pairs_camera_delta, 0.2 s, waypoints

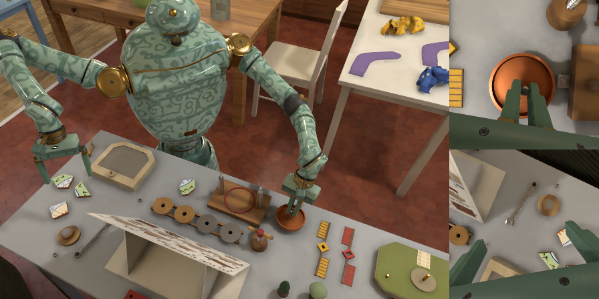R -466 78 976, 9 88 47, -97 18 -16, 110. L 227 207 1099, -18 85 50, -83 -41 39, 11. Base. Camera 1008, -1 -68 -73

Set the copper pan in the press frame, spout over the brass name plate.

R: position x=+0 y=-1 z=+0 | L: position x=-4 y=-35 z=-12 rotation rx=+0.0 ry=-1.4 rz=-1.5 grip=-11
